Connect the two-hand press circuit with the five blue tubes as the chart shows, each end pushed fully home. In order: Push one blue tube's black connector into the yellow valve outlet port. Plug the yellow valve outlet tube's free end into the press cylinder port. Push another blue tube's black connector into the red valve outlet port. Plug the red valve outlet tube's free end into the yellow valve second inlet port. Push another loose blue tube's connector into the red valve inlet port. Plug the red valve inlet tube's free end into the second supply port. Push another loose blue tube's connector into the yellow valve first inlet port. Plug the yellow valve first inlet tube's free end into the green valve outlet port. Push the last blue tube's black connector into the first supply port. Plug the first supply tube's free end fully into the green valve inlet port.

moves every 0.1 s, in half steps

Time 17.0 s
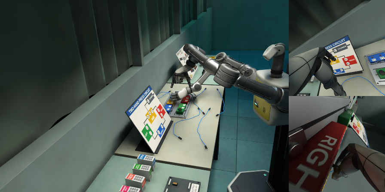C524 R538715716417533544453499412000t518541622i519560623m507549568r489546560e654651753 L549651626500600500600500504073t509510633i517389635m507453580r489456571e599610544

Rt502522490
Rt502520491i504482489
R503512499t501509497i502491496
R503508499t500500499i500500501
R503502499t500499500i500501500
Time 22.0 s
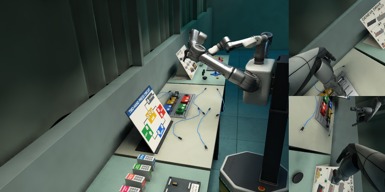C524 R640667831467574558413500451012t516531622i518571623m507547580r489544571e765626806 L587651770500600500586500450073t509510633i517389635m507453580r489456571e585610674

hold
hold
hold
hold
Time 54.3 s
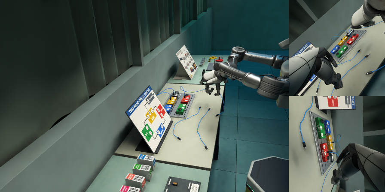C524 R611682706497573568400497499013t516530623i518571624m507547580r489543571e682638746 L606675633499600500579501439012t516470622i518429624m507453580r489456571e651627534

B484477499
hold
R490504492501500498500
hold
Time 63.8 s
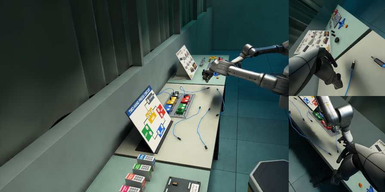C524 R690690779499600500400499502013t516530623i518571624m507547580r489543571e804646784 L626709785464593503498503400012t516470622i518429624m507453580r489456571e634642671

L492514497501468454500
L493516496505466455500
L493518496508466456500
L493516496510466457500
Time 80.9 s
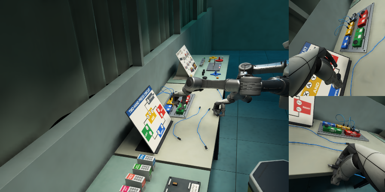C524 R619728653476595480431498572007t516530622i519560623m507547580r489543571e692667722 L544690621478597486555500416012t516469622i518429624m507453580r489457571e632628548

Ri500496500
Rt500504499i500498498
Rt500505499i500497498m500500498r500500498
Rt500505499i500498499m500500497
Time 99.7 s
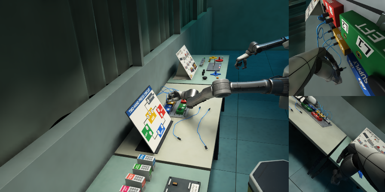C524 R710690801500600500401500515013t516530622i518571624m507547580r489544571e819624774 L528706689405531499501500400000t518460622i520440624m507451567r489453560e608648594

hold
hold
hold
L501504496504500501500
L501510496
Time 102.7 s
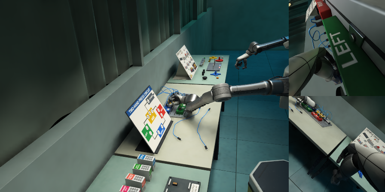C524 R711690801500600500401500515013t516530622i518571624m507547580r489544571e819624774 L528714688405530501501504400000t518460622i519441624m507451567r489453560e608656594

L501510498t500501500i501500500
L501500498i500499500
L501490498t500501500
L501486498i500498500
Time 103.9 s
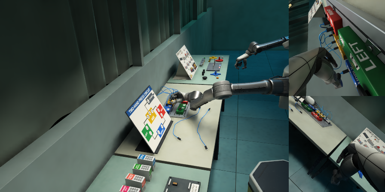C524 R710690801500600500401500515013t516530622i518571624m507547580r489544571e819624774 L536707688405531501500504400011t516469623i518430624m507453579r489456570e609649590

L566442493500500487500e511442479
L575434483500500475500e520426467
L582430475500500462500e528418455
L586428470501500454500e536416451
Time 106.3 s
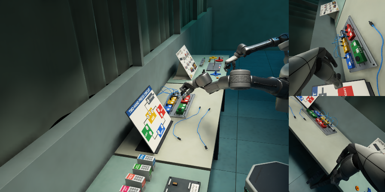C524 R675690786500600500400500502013t516530622i518571624m507547580r489544571e792624774 L551683646432573493514504401012t516469623i518429624m507453580r489457571e618621549

B516548566
L503496497 B516552571
B517554574
B517554574
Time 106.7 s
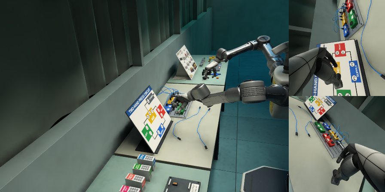C524 R623690750500600500402500480013t516530622i518571624m507547580r489544571e741624765 L533683587435573478536504407012t516469623i518429624m507453580r489457571e620621509

B516552571
B515548566
B514542560
B512535550
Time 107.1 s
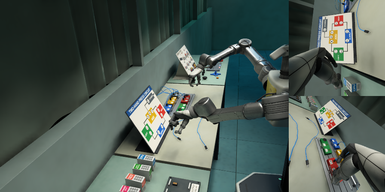C524 R585690710500600500408500461013t516530622i518571624m507547580r489544571e696624747 L528683532441573467553504415012t516469623i518429624m507453580r489457571e629621471

B509528538
B506519525
B503509513
hold
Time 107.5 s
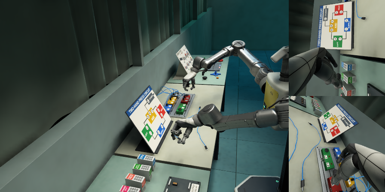C524 R574690695500600500411500455013t516530622i518571624m507547580r489544571e679624736 L529683513443573463558504419012t516469623i518429624m507453580r489457571e635621456

hold
hold
hold
hold
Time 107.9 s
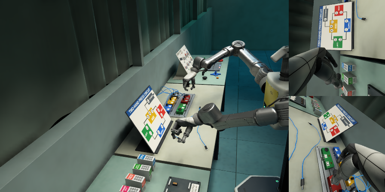C524 R574690696500600500411500455013t516530622i518571624m507547580r489544571e679624737 L529683515443573462558504419012t516469623i518429624m507453580r489457571e635621456

hold
hold
hold
R493500477496498499500
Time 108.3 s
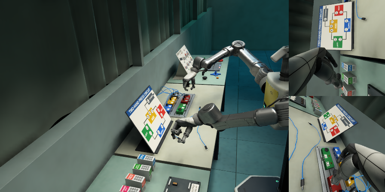C524 R574690695500600499411500455013t516530622i518571624m507547580r489544571e679624736 L529683515443573462558504419012t516469623i518429624m507453580r489457571e635621456

R483502450494498498500
R471508423492498497500
R465512402491496495500
R462516392491496495500e414496467
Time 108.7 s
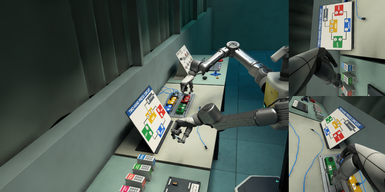C524 R567692677504600494412500453013t516530622i518571624m507547580r489544571e667624733 L529683514443573462558504419012t516469623i518429624m507453580r489457571e635621456

R461520390491498497500e412498462
R462520388492498499500e411504457
R462522388492496499500e410508453
R461526390492496497500e410512447
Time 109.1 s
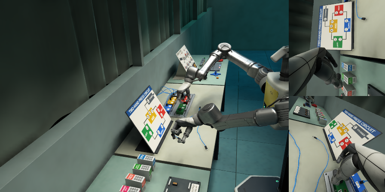C524 R558697652507599488413500451013t516530622i518571624m507547580r489544571e648624724 L529683514443573462558504419012t516469623i518429624m507453580r489457571e635621456

R460526392492498497500
R460528392492498499500
R460528392492498499500
R462530392492498497500e424528430
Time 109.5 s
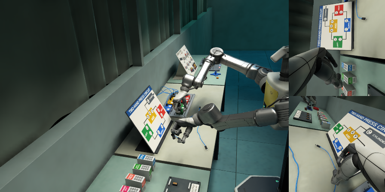C524 R549704627510598483414500449013t516530622i518571624m507547580r489544571e629629711 L529683514443573462558504419012t516469623i518429624m507453580r489457571e635621456

R462530392492498497500e425532422
R460532392492498499500e430538420
R459534396492498499500e437542418
R463534403490498499500e445542418
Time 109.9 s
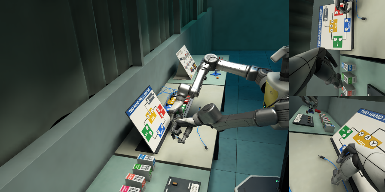C524 R540712603513597478415500447013t516530622i518571624m507547580r489544571e614636693 L529683514443573463558504419012t516469623i518429624m507453580r489457571e635621456

R468532413490496499500e453548425
R477524437492498499500e468542445
R485518463494500500500
R492508485
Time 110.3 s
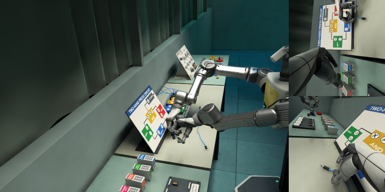C524 R536717591516595473416499446013t516530622i518571624m507547580r489544571e607643681 L529683514443573463558504419012t516469623i518429624m507453580r489457571e635621456

R499500497499500502500
hold
R504498501500500500500
hold
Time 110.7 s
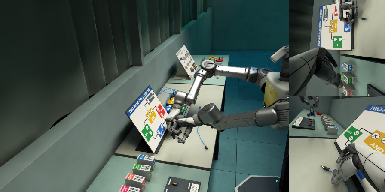C524 R535717590515595473416498446013t516530622i518571624m507547580r489544571e607644680 L529683514443573463558504419012t516469623i518429624m507453580r489457571e635621456

hold
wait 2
R503496503
R504498506
hold
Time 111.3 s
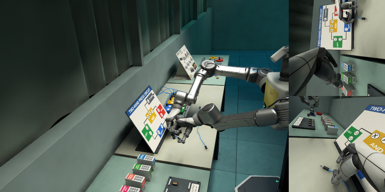C524 R536717591515595473416498446013t516530622i518571624m507547580r489544571e607644681 L529683514443573463558504419012t516469623i518429624m507453580r489457571e635621456

hold
hold
R510508491
R515520482
R519532475
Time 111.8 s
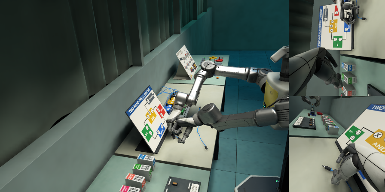C524 R537719589515595473416498446013t516530622i518571624m507547580r489544571e607645680 L529683514443573463558504419012t516469623i518429624m507453580r489457571e635621456

R519538475
R514534484
R509524492e495518490
R504514499e496512492
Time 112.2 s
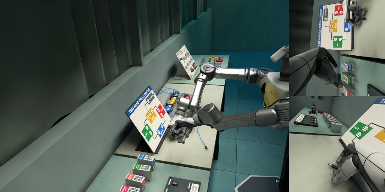C524 R539726585515595473416498446013t516530622i518571624m507547580r489544571e605650678 L529683514443573463558504419012t516469623i518429624m507453580r489457571e635621456

R503508503e496508492
hold
R501502503
hold
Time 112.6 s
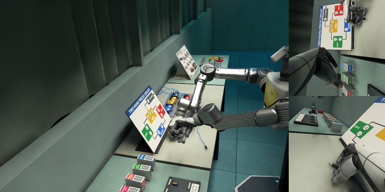C524 R539728584515595473416498446012t516531622i518571624m507547580r489544571e605650677 L529683514443573463558504419012t516469623i518429624m507453580r489457571e635621456

Rt500503500i500497500
Rt501504500i501495500
Rt501504500
R504502501t500504500i500495500
Rt501504501i500496501
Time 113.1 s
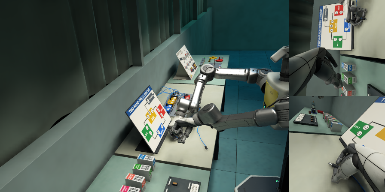C524 R539728584515595473416498446005t517535622i519566623m507547580r489544571e605650677 L529683514443573463558504419012t516469623i518429624m507453580r489457571e635621456

Ri500496501
Rt501504500i501495500
Rt500501500i500499500
Rt500505498i500496497m500500499r500500499
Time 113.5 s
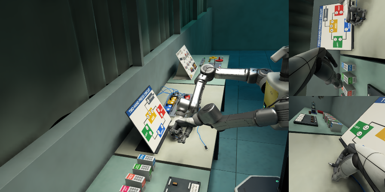C524 R539728584515595473416498446001t518538622i519563624m507547580r489544571e605650677 L529683514443573463558504419012t516469623i518429624m507453580r489457571e635621456

Rt500505498m500500498r500500498
Ri501495498m500500497r500500497
Rt500505499
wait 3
R503498503
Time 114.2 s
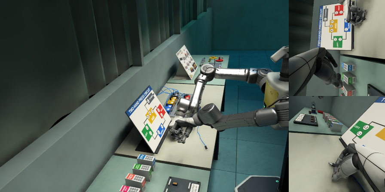C524 R539728584515595473416498446000t518539622i519562623m507547577r489544568e605650677 L529683514443573463558504419012t516469623i518429624m507453580r489457571e635621456

R503492503
R503478505t500504499m500500499r500500499
R503464509503500503500t500504499
R504442527510498508500t500505499i500496499m500500498r500501498
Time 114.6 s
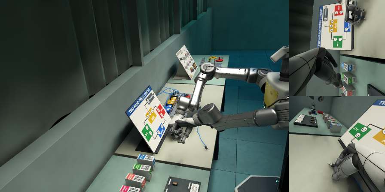C524 R539724586514595474416498446000t518540622i519561623m507547576r489544567e606647679 L529683514443573463558504419012t516469623i518429624m507453580r489457571e635621456

R504422546518496510500t500506498i500495498m500500497r500501498
R503412566526494517500t500507498i501494498r500501498e525414521
R504414582535492522500t500508497i501493497m500501498
R504424596538492525500t501509497i502492497r500500499
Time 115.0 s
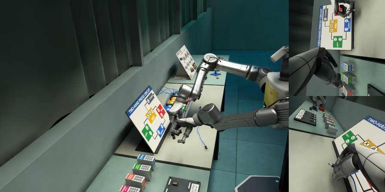C524 R539707600502600493418498442000t518540622i519561623m507547573r489545565e612630685 L529683514443573463558504419012t516469623i518429624m507453580r489457571e635621456

R503436604538492525500t501510496i502491496
R500448612536492525500t501511496i502490496e541452541
R499458616536492525500t501511496i501489495e544462546
R500468618533492526500t501512495i501489494e544480553
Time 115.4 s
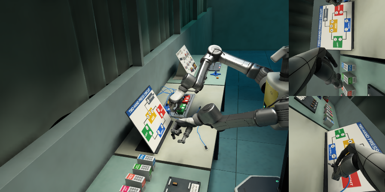C524 R537695625482596519423498437000t518540623i520560624m507548572r489545565e622619696 L529683514443573463558504419012t516469623i518429624m507453580r489457571e635621456

R502476621533492526500t501513494i502488494e544494557
R501484623533492526500t501514494r500500499e547506562
R501492623531492527500t502515493i503487493m500500499e547516562
R500500625531492527500t501516493i502486492
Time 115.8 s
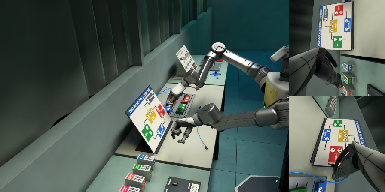C524 R536690652461583540427499432000t518540623i521560624m507548572r489545564e633620710 L529683514443573463558504419012t516469623i518429624m507453580r489457571e635621456

R500506625533492528500t501516493m500500498r500501499
R500516625532492532500t502517492i502485491
R501524623531490534500t502518492r500501499
R500536620533490534500t502519491i503484490m500500499e549576556
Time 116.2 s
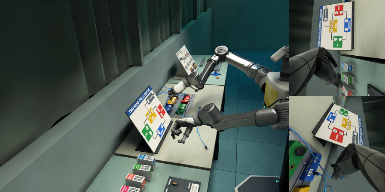C524 R535692680441560554432499427000t518540623i519560624m507548570r489546563e645631725 L529683514443573463558504419012t516469623i518429624m507453580r489457571e635621456

R499546616532492536500t502519491i503483490r500500499e545584549
R500552599528492530500t502520491i503482490e536584537
R501554578520494522500t502520490i501482489e527574526
R500542555510496514500t502521489i501481488m500501499r499500499e515552513
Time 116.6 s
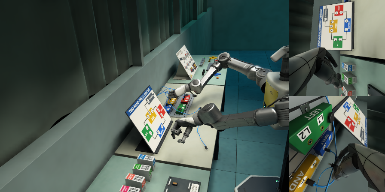C524 R534702702428534560436500423000t518541623i521560624m507548570r489546562e654648734 L529683515443573463558504419012t516469623i518429624m507453580r489457571e635621456

R501526530504498506500t503522489i503479487e506530506
R501510511t502517492i502483490m500500498r500501499e496514499
Rt501512495i502489494m500500498r500501498
Rt501511496i501490495m500500499r500501499
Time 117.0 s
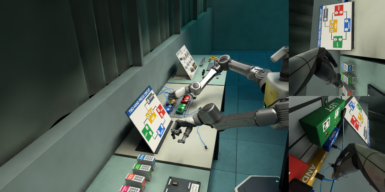C524 R534706706426531560437500422000t518541623i521560624m507548568r489547560e655651735 L529683514443573463558504419012t516469623i518429624m507453580r489457571e635621456

Rt501511496
R502500501t501511496
hold
hold
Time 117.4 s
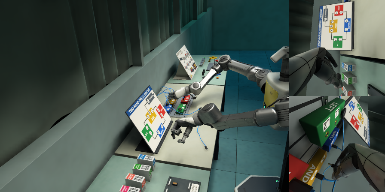C524 R534706706426531560437500422000t518540623i519560624m507549567r489547560e655651735 L529683515443573462558504419012t516469623i518429624m507453580r489457571e635621456

Rt501511495
hold
hold
hold
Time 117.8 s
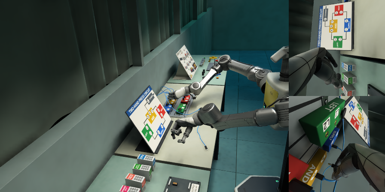C524 R534706706426531560437500422000t518540623i519560624m507549567r489547560e655651735 L529683514443573462558504419012t516469623i518429624m507453580r489457571e635621456

hold
hold
R503504499t501511495
R503510497t501511495
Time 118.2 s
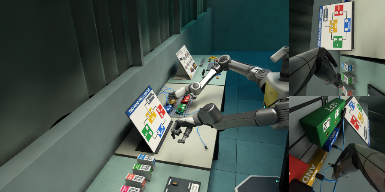C524 R534706706426531560437500422000t518540623i519560624m507549567r489547560e655652735 L529683514443573462558504419012t516469623i518429624m507453580r489457571e635621456

R502514494t501511495
R501514496t501511495
R503512499t501512495
R503510499t501512495
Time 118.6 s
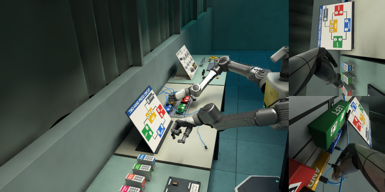C524 R534710705426531560437500422000t518540623i519560624m507549567r489547560e654654734 L529683514443573462558504419012t516469623i518429624m507453580r489457571e635621456

R503510499t501511495
R503510499t501511495
R501508498t501511495
R501508498t501512496
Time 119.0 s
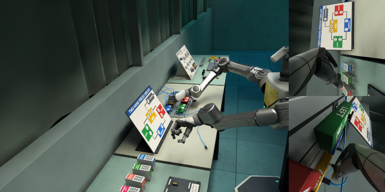C524 R534712705426531560437500422000t518540623i519560624m507549567r489547560e654656734 L529683514443573463558504419012t516469623i518429624m507453580r489457571e635621456

R502506501t501514494i502487493
Rt501516493i503485492
Rt502518492i504484491
Rt502521490i504482489
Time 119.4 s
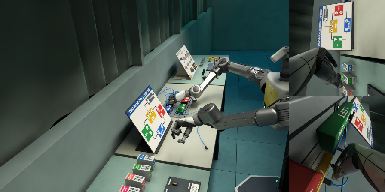C524 R534713705426531560437500422000t518540623i519560624m507549567r489547560e654656734 L529683514443573463558504419012t516469623i518429624m507453580r489457571e635621456

R502502501t502524489i504479487
R502504501t502524489
R502508501t502523489
R503514499t502523488i504479486
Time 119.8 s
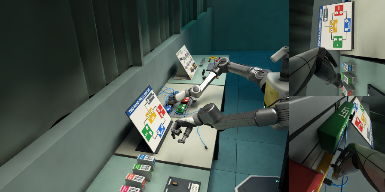C524 R534713705426531560437500422000t518541623i520560624m507549567r489547560e654656734 L529683514443573463558504419012t516469623i518429624m507453580r489457571e635621456

R503520499t502523488
R503520499t502523488
R503518499t502523489
R503520499t502523489
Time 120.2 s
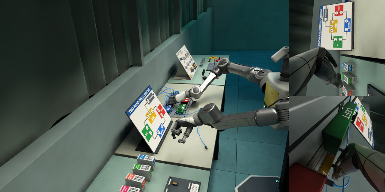C524 R534714705426530560437500422000t518540623i519559624m507549567r489547560e653658734 L529682514443573463558504419012t516469623i518429624m507453580r489457571e635621456

Rt503523489
Rt503523489
Rt503523489
Rt503523489
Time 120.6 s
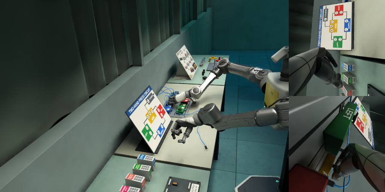C524 R534715705426530560437500422000t518540623i519559624m507549567r489547560e653658734 L529683514443573463558504419012t516469623i518429624m507453580r489457571e635621457

Rt503523489
Rt503523489
Rt503523489
Rt503523489
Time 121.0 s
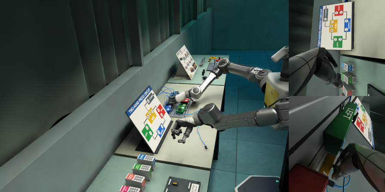C524 R534715705426530560437500422000t518540623i519559624m507549567r489547560e653658734 L529683514443573463558504419012t516469623i518429624m507453580r489457571e635621457

Rt503523489
Rt502520490i504482489
R503512499t501509497i502492496 L506500519504496495500
R503508499t500499500i500501500 L515500543508494490500
